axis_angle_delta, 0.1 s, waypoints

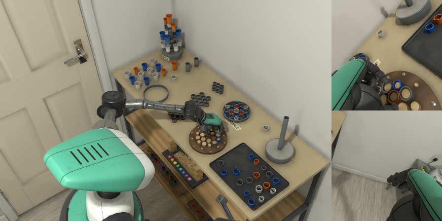R 454 -229 262, 0 0 -100, 100 0 0, 96, tips 15 -12 123, 21 106 124, 4 106 125, -13 107 122, -28 104 102. L 536 406 49, 2 -1 -100, -99 -10 -2, 27, tips 14 -19 125, 15 -77 126, 6 -44 70, -10 -40 62, -22 -40 55. Base. Camera 154 -680 1395, 11 69 -71, 97 -23 -8

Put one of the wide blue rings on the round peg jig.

right position: 0.0 0.0 0.1
left position: 1.0 -5.8 1.5; rotation: 0.63 -0.72 -0.29 0.6; gripper: 2.6; thumb: 0.0 0.0 0.0; index: 0.0 0.2 0.0; middle: 0.0 0.0 0.3; ring: 0.0 0.0 0.4; little: 0.1 0.1 0.4
base: 0.1 0.0 0.0
